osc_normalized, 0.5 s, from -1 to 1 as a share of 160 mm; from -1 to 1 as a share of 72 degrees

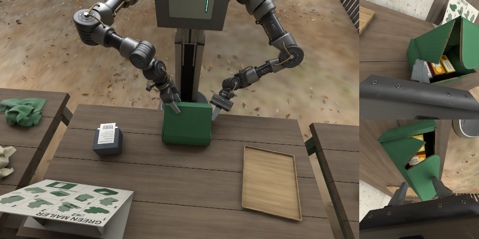R 550 -24 989, 15 47 -87, -98 -2 -18, 64. L 544 159 889, 82 -40 -40, -36 -92 17, 0. Base. Camera 1075 26 1690, -54 -4 -84, -9 100 1

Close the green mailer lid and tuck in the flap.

[0.078, 0.002, -0.177, 0.000, 0.000, 0.000, -0.17, 0.000, 0.000, 0.000, 0.000, 0.000, 0.000, 1.00, 0.000, 0.000, 0.000]
